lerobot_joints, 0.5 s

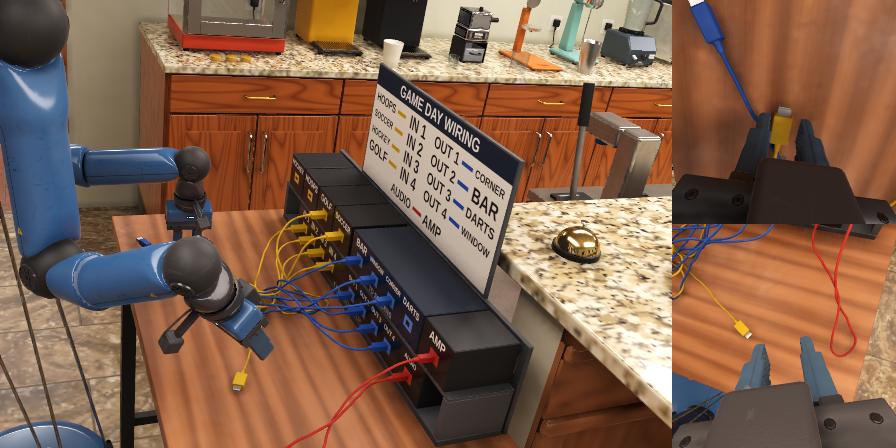R joints 57 2 120 39 -112 -65, 379 -436 993, 52 28 -81, 45 -89 -2, 34. L joints -21 -4 104 -7 -102 105, 392 127 833, 1 13 -99, 100 -7 0, 29. Torso joints 738. Base. Camera 79 -1300 1662, 38 81 -44, 92 -36 14
{"right_j1.pos": 57.0, "right_j2.pos": 1.6, "right_j3.pos": 119.8, "right_j4.pos": 39.5, "right_j5.pos": -112.4, "right_j6.pos": -65.0, "right_grip.pos": 36, "left_j1.pos": -20.6, "left_j2.pos": -4.1, "left_j3.pos": 103.9, "left_j4.pos": -7.2, "left_j5.pos": -101.6, "left_j6.pos": 105.2, "left_grip.pos": 31, "t1.pos": 737.7, "forward.pos": 0.0, "left.pos": 0.0, "turn_left.pos": 0.0}

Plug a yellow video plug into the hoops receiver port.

{"right_j1.pos": 57.0, "right_j2.pos": 1.6, "right_j3.pos": 119.8, "right_j4.pos": 39.5, "right_j5.pos": -112.4, "right_j6.pos": -65.0, "right_grip.pos": 36, "left_j1.pos": -20.7, "left_j2.pos": -4.2, "left_j3.pos": 101.8, "left_j4.pos": -7.2, "left_j5.pos": -99.3, "left_j6.pos": 105.6, "left_grip.pos": 31, "t1.pos": 737.7, "forward.pos": 0.1, "left.pos": 0.0, "turn_left.pos": 0.0}
